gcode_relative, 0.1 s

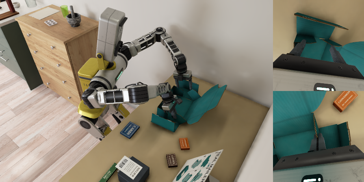R 468 -22 64, 40 -8 -91, -21 -98 -1, 3. L 473 227 96, 24 -4 -97, 95 -20 24, 82. Base. Camera 568 -916 1082, -27 69 -68, 94 33 -3

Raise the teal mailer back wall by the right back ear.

T1 G91 G1 X-5.2 Y0.4 Z-6.2 A1.2 B4.2 C0.1 S0.2
T2 G91 G1 X0.0 Y0.0 Z0.0 A0.0 B0.0 C0.0 S82.6
